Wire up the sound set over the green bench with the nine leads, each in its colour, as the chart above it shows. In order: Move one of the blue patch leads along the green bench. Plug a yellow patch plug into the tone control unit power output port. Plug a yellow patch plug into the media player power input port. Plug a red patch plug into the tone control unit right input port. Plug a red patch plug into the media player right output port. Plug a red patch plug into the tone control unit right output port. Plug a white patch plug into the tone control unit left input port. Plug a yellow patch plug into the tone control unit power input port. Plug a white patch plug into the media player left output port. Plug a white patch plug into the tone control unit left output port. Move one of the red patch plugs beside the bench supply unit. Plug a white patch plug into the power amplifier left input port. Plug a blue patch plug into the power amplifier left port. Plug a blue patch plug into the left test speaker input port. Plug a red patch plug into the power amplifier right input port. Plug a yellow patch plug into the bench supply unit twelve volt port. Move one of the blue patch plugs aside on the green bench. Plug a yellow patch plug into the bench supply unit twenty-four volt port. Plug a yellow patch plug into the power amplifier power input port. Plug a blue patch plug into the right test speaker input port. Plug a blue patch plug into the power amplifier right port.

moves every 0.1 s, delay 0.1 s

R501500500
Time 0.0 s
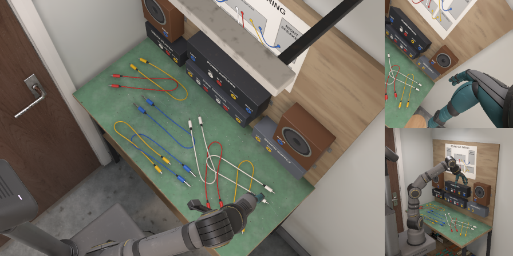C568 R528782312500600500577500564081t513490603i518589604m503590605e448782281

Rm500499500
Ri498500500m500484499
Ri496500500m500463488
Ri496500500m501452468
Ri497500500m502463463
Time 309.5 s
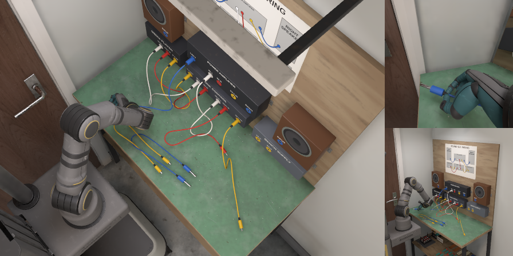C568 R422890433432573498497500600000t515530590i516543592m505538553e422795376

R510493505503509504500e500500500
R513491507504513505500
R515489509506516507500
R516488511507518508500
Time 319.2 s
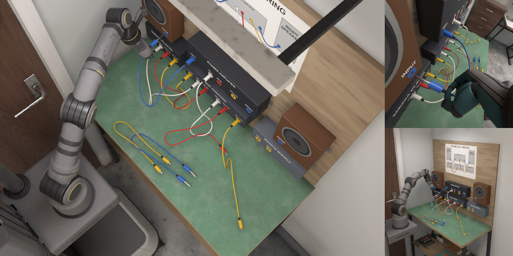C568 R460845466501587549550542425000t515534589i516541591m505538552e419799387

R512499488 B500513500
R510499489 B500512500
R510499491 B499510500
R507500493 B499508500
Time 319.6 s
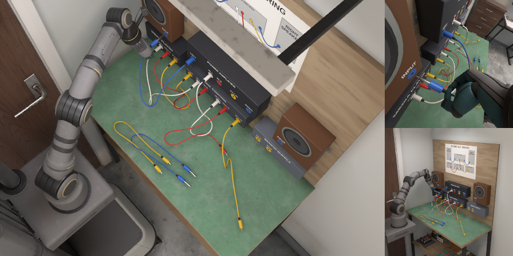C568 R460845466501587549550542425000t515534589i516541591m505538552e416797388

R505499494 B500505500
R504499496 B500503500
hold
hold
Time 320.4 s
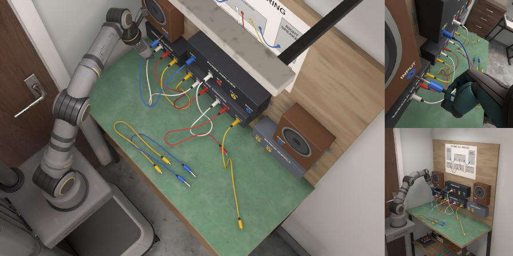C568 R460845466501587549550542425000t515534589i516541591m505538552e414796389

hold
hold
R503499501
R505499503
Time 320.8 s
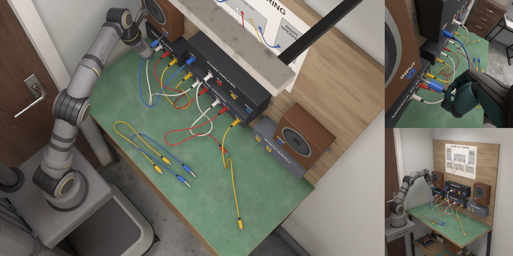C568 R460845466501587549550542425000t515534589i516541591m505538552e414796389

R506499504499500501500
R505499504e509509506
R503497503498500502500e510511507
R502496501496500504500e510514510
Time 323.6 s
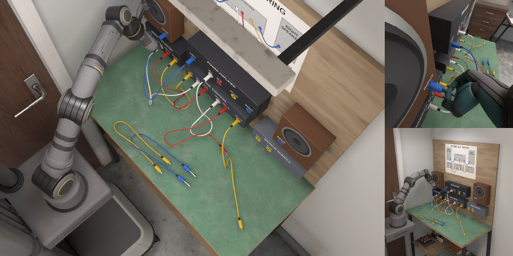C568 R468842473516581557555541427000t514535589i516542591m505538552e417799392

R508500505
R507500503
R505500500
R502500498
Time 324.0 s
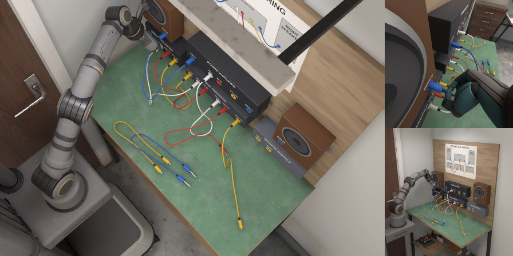C568 R468842473516580557555541427000t514535589i516542591m505538552e417800392

hold
R502500499
hold
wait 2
Rt502510494i502490492m500499502
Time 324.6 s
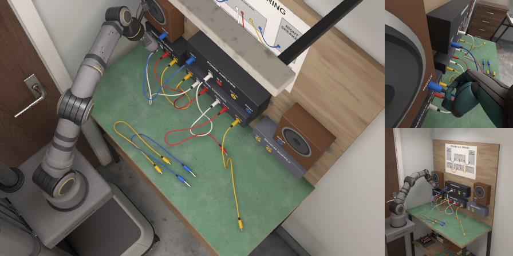C568 R468842473516580557555541427000t514535589i516541591m505538552e417798390

Rt501498499i500503498m500499503
Rt500490501i498512500m500498507
Rt500488502i498514501m500499508
Rt501487503i498513501
Rt501489502i499505501
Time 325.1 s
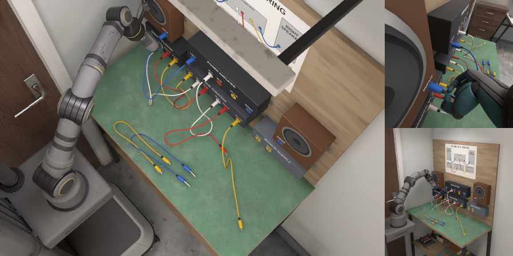C568 R468842473516580557555541427000t514532589i515548591m505536557e417798390

Rt501496500m500501502
R500498499t500501500i500498500
R499491496
R497484492t500502500
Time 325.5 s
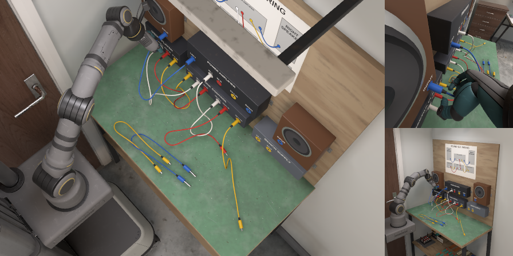C568 R468842473516581557555541427012t515522591i514556592m505537562e417798390

R492483484499500497500
R484489477499499494500
R474500469497499489500
R466509462496499486500
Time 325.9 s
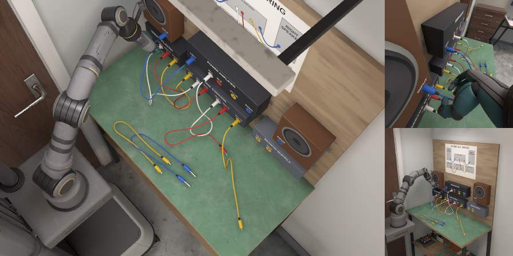C568 R465837468518580557557538427010t515523591i514555592m505537563e414794386

R461515458495499484500
R460517457495499484500
R461517458494499484500
R463517460493500485500
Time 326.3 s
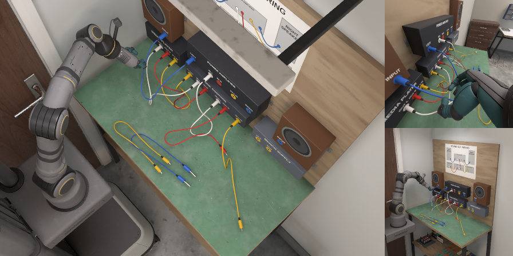C568 R453841454532578554564524427010t515523591i514555592m505537563e402785372

R466515464493500486500
R471513469494500488500
R477510476495500491500
R483508482496501493500
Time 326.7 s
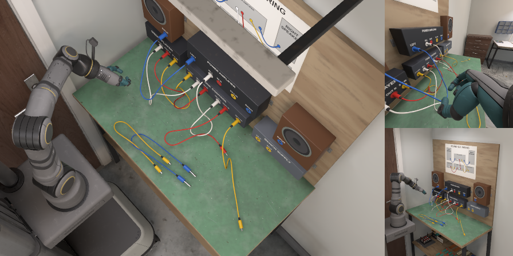C568 R442846442544575549567509426010t515523591i514555592m505537563e394782364

R491505489
R496502495
hold
hold
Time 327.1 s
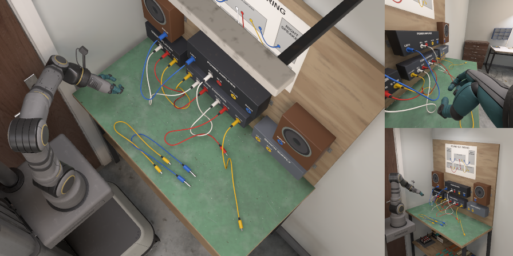C568 R436849436551573546567500426010t515523591i514555592m505537563e392782362

hold
B500498500
B498490500
B496479500
B494468499
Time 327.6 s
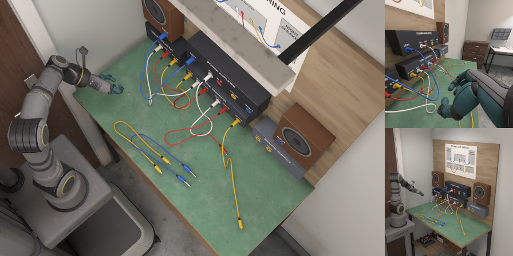C568 R437849435551573546567500426010t515523591i514555592m505537563e393782361

B492458499
B490449499
B489442499
B488437499
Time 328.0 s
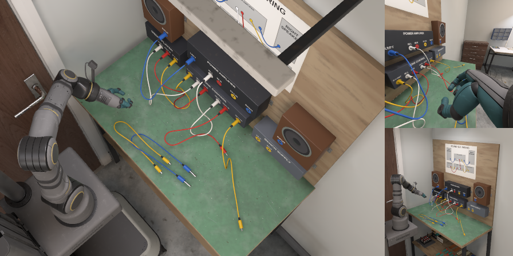C568 R445849423551573546567500425010t515523591i514555592m505537563e402782347

B488433499
B488432499
B488433499
B488436500
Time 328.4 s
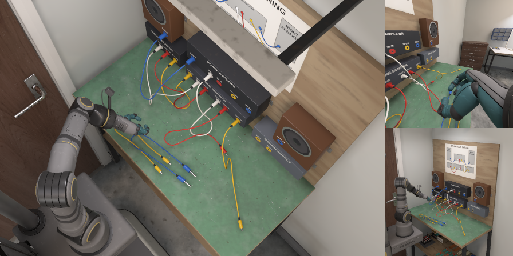C568 R461849396551573546566500425010t515523591i514555592m505537563e417782323

B488440500
B490446499
B492455499
B493465499
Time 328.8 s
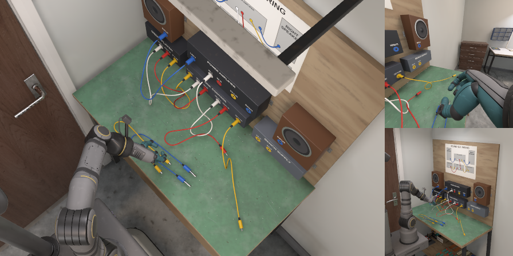C568 R473849376551573546566500425010t515523591i514555592m505537563e430782301

B495475500
B497486500
hold
hold
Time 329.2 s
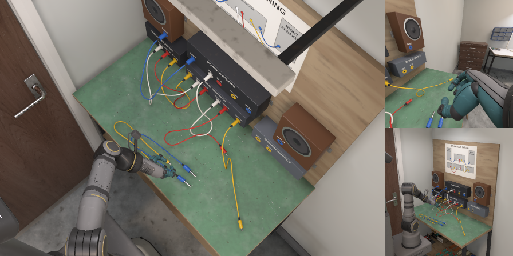C568 R481849364551573546566500425010t515523591i514555592m505537563e436782291

hold
hold
hold
R502501501499497500500
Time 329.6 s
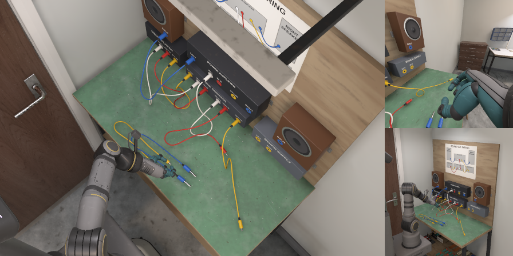C568 R481849364551573545566500425010t515523591i514555592m505537563e436782291

R504502503497494500500
R506504504495491500500
R507505505493488499500
R508506507492485499500
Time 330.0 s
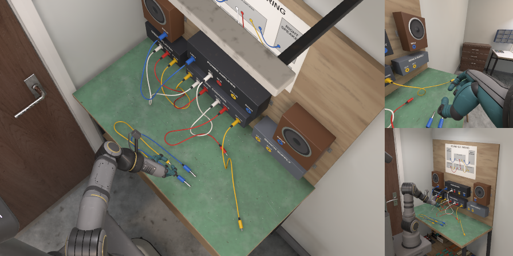C568 R481849365549574546569499428010t515523591i514555592m505537563e436782291

R509507508491483498500
R510508509490482498500
R510509509489481497500
R510508510489481497500
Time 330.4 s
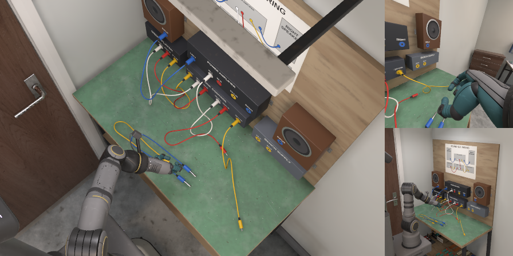C568 R484852368541579546583489445010t515523591i514555592m505537563e436782291

R510509510490480497500
R509509510490480496500
R508510510490480496500
R507511509490481495500
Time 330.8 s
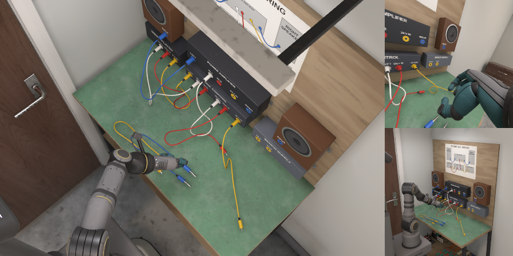C568 R487856372533583544593480468010t515523591i514555592m505537563e437782291

R507511509490481495500
R505510508490481495500
R504508506490481495500
R503506505491481494500
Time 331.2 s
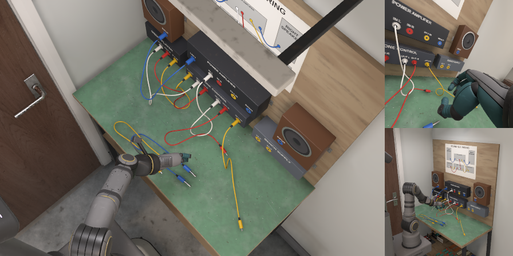C568 R489860375529587541596471494010t515523591i514555592m505537563e438782292

R502505504491481493500
R502505504491481493500
R502505504491481493500
R502506504491481493500
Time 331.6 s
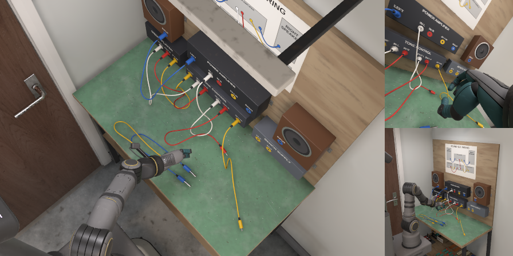C568 R489862376527589537592465516010t515523591i514555592m505537563e439782292

R501506504492481492500
R501506504492482492500
R501506504492482491500
R501507504493482491500
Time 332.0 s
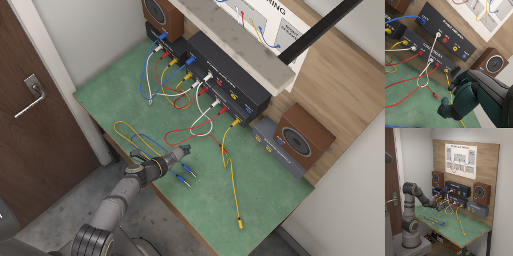C568 R489864378527590534580459544010t515523591i514555592m505537563e439782292

R500507504493481490500
R500507504493481490500
R500507504493481490500
R500507504494481490500
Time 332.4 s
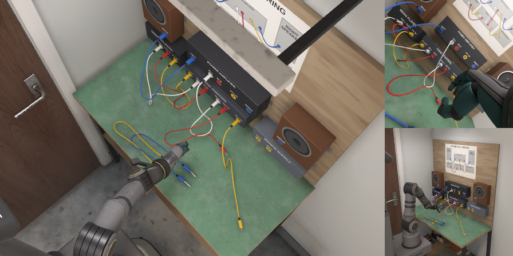C568 R489867379531590532563456564010t515523591i514555592m505537563e441782292

R499507504494482490500
R499507504494482489500
R499507504495482489500
R500508503495481489500
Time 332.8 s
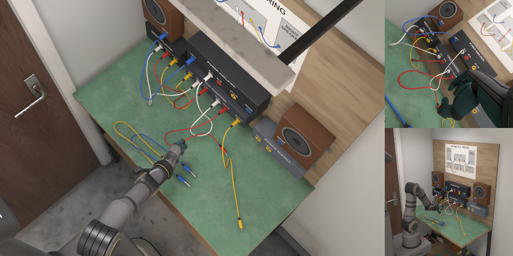C568 R489869381535588532541454579010t515523591i514555592m505537563e443783294

R500507503496481488500
R500507503496481488500
R499507504497482488500
R499507504497482488500
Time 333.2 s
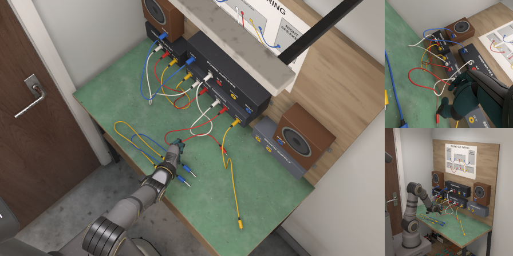C568 R489871382540585535518455587010t515523591i514555592m505537563e446783296

R500507503497482488500
R500507503498482487500
R501507503498482487500
R500507503499482487500
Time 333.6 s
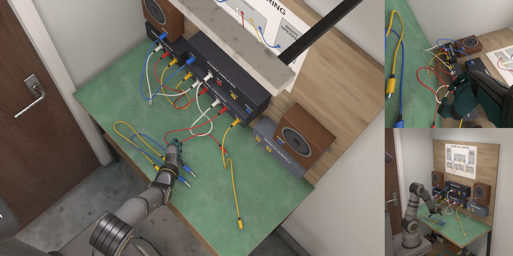C568 R489874384544579542488458590010t515523591i514555592m505537563e450785298

R501507503499484489500
R501511508500488492500
R503517513
R505521519
